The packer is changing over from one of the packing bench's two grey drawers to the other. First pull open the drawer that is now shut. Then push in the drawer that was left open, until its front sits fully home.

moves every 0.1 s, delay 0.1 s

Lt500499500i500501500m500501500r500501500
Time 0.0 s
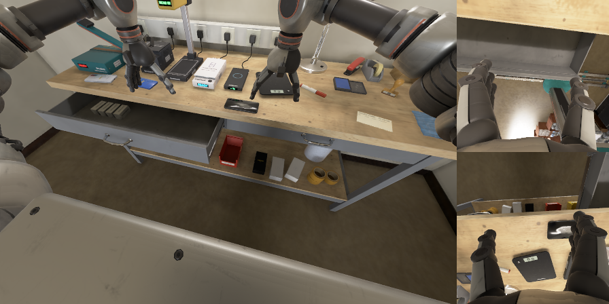C554 R546573368500600500403500526126t500425645i523574647m500574647r477574647e599527305 L437574382500600500597500475126t500576645i523426647m500426647r477426647e381529322

R503503499501500502500t500506500i500494500m500494500r500494500 L500504496501499498500t500494500i500506500m500506500r500506500
R507506496504500504500t500511500i500489500m500489500r500489500 L499509491503498496500t500488500i500512500m500512500r500512500
R512511492507500508500t500511500i500489500m500489500r500489500 L498516483505497493500t500489500i500511500m500511500r500511500
R518516488510500512500t500509499i500490499m500490499r500490499 L498522475507496489500t500490500i500511500m500511500r500511500
R521519486511500514500t500507499i500489499m500489499r500489499 L498526468509495487500t500493500i500511500m500511500r500511500
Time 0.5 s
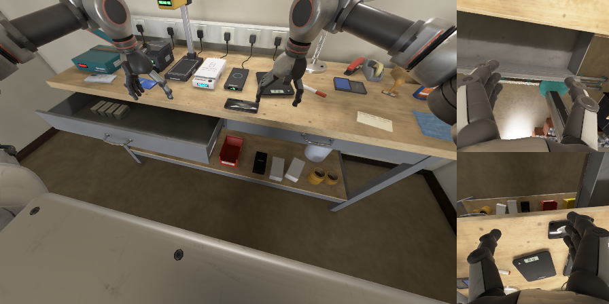C554 R550577366491599508404490525109t500435646i523562647m500562647r477562647e608529302 L437579376508600506597493478109t500564645i523438647m500438647r477438647e375532317

R521520485511501514500t500506500i500489500m500489500r500489500 L497526465509494487500t500494500i500511500m500511500r500511500
R521521486511502514500t500506500i500488500m500488500r500488500 L496527464508495487500t500494500i500511500m500511500r500511500
R521522486511503515500t500507500i500487500m500487500r500487500 L496528463508496488500t500493500i500511500m500511500r500511500
R522523485510504514500t500508500i500488500m500488500r500488500 L496529463508496488500t500492499i500511500m500511500r500511500
R522522484510504514500t500509499i500488500m500488500r500488500 L495531464508496489500t500491499i500511500m500511500r500511500
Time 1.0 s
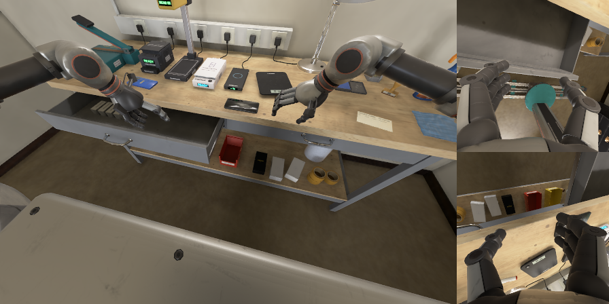C554 R560589358467589530411460523083t500444645i523544646m500544646r477544646e635544284 L435594358529593524595474484083t500556646i523455647m500455647r477455647e357544293

R522522485510505514500t500510499i500488500m500488500r500488500 L495533465507496489500t500490500i500512500m500512500r500512500
R522523485509506514500t500510500i500488500m500488500r500488500 L496535467507497490500t500490500i500512500m500512500r500512500e490514446
R522524485508507514500t500511500i500495500m500495500r500495500 L496537472507498491500t500490500i500512500m500512500r500512500e495512454
R521523486509508514500t500511500i500496500m500496500r500496500 L497539477506499492500t500490500i500511500m500511500r500511500e497507463
R520523487509509514500t500512500 L497542483505499493500t500489500i500506500m500506500r500506500e499504476
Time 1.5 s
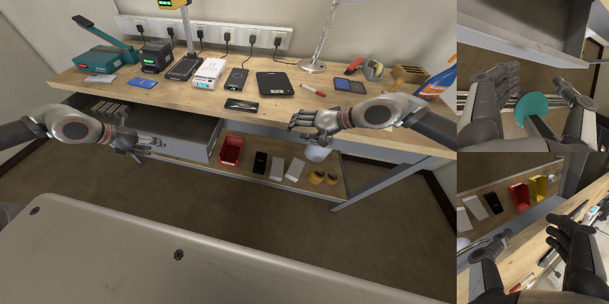C554 R572600350451571550428435523056t500457645i523530647m500530647r477530647e651559259 L433613341544581538590458485053t500543645i523472647m500472647r477472647e348552264

R520523487508509513500t500512500i500498500m500498500r500498500 L498543489505499493500t500488500i500504500m500504500r500504500
R519522488507510513500t500508499i500494499m500494499r500494499 L499540495504499495500t500488500
R519521489507511513500t500501500i500499500m500499500r500499500 L499535499504500496500t500496499i500503499m500503499r500503499e500493515
R518521490507512512500t500503500i500499500m500499500r500499500 L500527501t500486496i500508498m500508498r500508498e500493518
R517520491506512511500t500502500i500502500m500502500r500502500 L500520502501500499500t500495500i500500499m500500499r500500499e501496518
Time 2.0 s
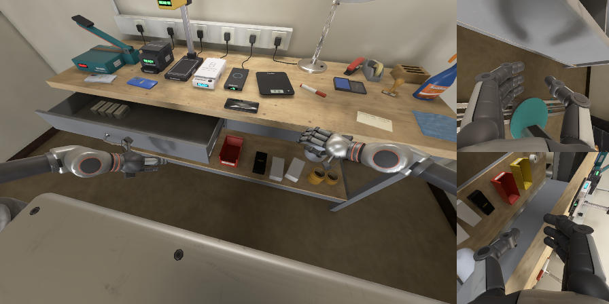C554 R582612344448550569450416523041t500468645i523526646m500526646r477526646e657568237 L432634337552573544585451482034t500530645i523478647m500478647r477478647e348552260

R516518492506512510500 L500511503501500499500t500490498i500503499m500503499r500503499e501496513
R514516493506513509500t500501500i500501500m500501500r500501500 Lt500501501i500496501m500496501r500496501e501498505
R513515494505513508500e495521479 L500501500
R513515495505514508500e494523480 Lt500503501
R514516495506515508500e494519486
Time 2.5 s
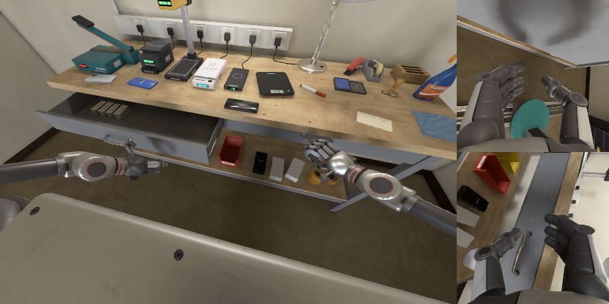C554 R591621340459534585472407524040t500470645i523528646m500528646r477528646e656576224 L432638337553572545584450481028t500524644i523478646m500478646r477478646e349551266

R513514497506516508500
R512513498506516507500
R511513499506516506500
R511511501506516505500
R510510502506517504500
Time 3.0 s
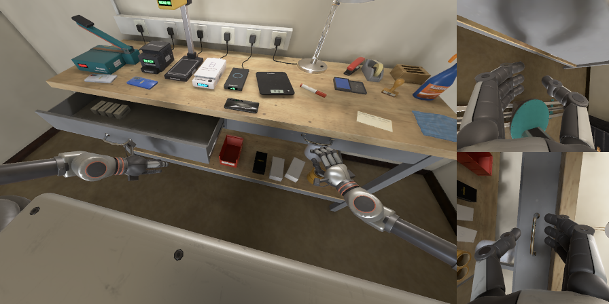C554 R598628339483520597491402518040t500470645i523528646m500528646r477528646e653585219 L432638338553572545584450481029t500524645i523477647m500477647r477477647e349551266

R509509503507517503500
R509509504507517502500
R508508506507517502500
R507506507507517501500e480528511
R506504507507515501500e482524511
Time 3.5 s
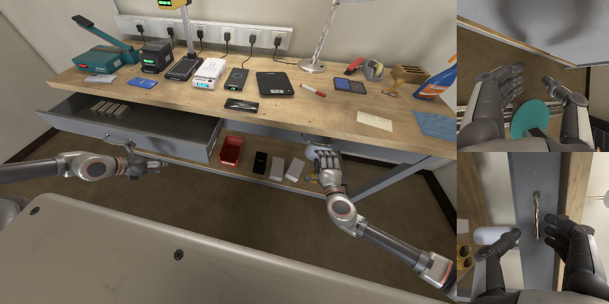C554 R604632341513507599500400507040t500470645i523528646m500528646r477528646e645599221 L432638338553572545585450481029t500524645i523477647m500477647r477477647e349551266

R504504506505512500500
R502502503503507500500
hold
R500500500
hold
hold
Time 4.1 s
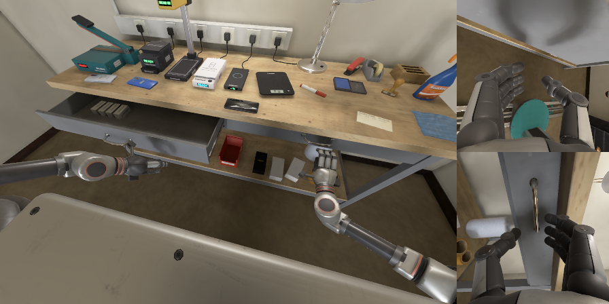C554 R606633343527500596500400500040t500470645i523528646m500528646r477528646e639607225 L432638338553572545585450481029t500524645i523477647m500477647r477477647e349551266

R500499505t500505500i500496500m500496500r500496500
R499497513
R500496521500501499500i500496500m500496500r500496500
R501496527t500504500i500496500m500496500r500496500
R503497528500500500500t500504500i500496500m500496500r500496500
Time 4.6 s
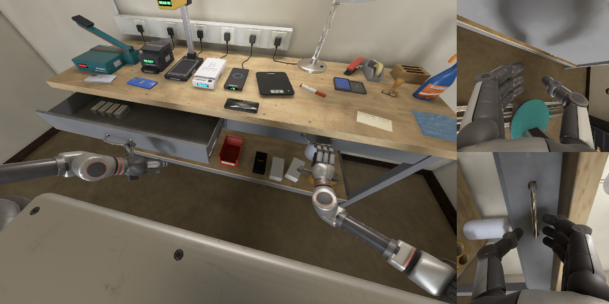C554 R606632350528500596499400500032t500474645i523524646m500524646r477524646e637609228 L432638338553572545585450482029t500524645i523477647m500477647r477477647e349551266

R504497525t500504500i500496500m500496500r500496500
R504499520t500504500i500496500m500496500r500496500e497499515
R504499516t500504500i500496500m500496500r500496500
R503500510t500504500i500496500m500496500r500496500
R501500504t500504500i500496500m500496500r500496500
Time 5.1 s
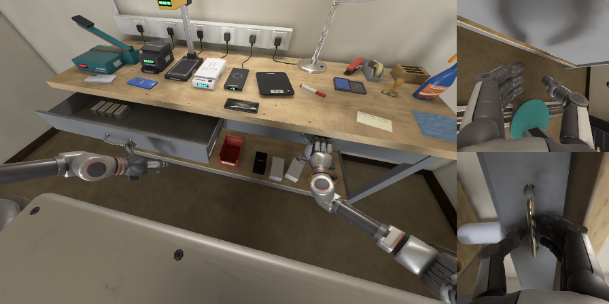C554 R609631361528500596500400500021t500480645i523518646m500518646r477518646e635610236 L432638337553572545585450481029t500524645i523477647m500477647r477477647e349551266

Rt500504500i500496500m500496500r500496500
Rt500504500i500496500m500496500r500496500
Rt500504500i500496500m500496500r500496500
Rt500504500i500496500m500496500r500496500
Rt500504500i500496500m500496500r500496500
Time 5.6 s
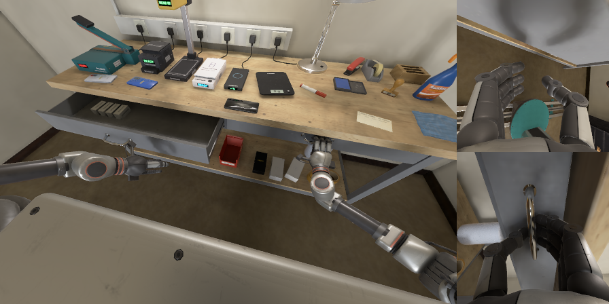C554 R609631362528500596500400500010t500485645i523513646m500513646r477513646e635610237 L432638337553572545585450481029t500524645i523477647m500477647r477477647e349551266

Rt500504500i500496500m500496500r500496500
Rt500504500i500495500m500495500r500495500
Rt500504500i500495500m500495500r500495500
Rt500504500i500495500m500495500r500495500
R500500499t500504500i500497500m500497500r500497500
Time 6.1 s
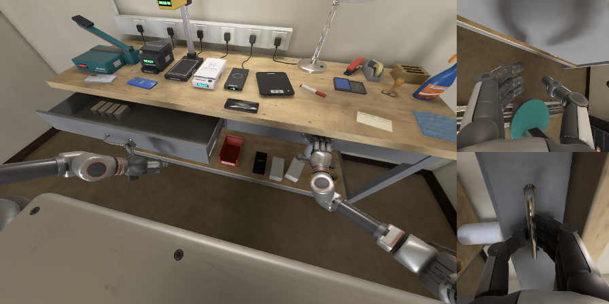C554 R609631362528500596500400500000t500490645i523506647m500507647r477506647e635610237 L432638337553572545585450481029t500524645i523477647m500477647r477477647e349551266

R499500496t500505498i500498499m500497499r500498499
R498500493t500507497i500497499m500495498r500497499
R498500491t500503499i500499500m500497499r500499500
R497500487t500509495i500495498m500493497r500496498
R495500482t500521488i500488494m500487494r500489494
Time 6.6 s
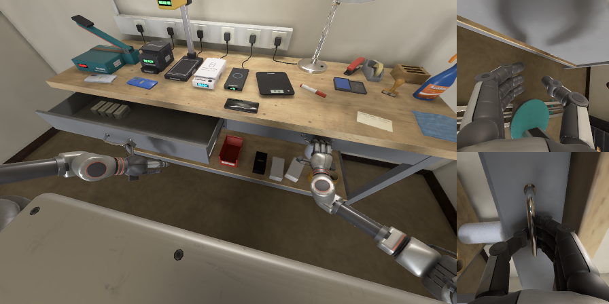C554 R608631359528500596500400500000t500491645i523505647m500506647r477505647e635610235 L432638337553572545585450482029t500524645i523477647m500477647r477477647e349551266

R493500475t500531479i500481490m500481490r500482490
R491500469
R490500464i500485492e508495480
R489500458i500489494r500490495e509493477
R487500453t500524483i500495497r500496498e507494474
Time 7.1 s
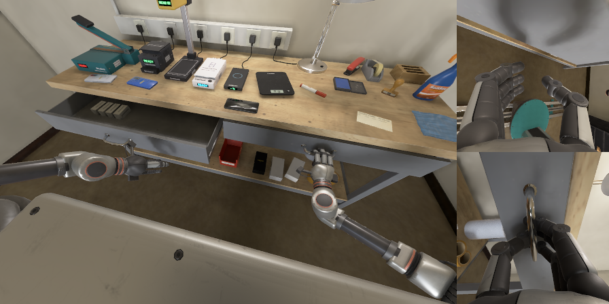C554 R604631344528500596500400500000t500499641i523493641m500509648r477493641e637609227 L432638337553572545584450481029t500524645i523477647m500477647r477477647e349551266

R486500450i500495497m500477489r500495498e506494473
R486500449
R486500449
R486500449r500495497
R486500448
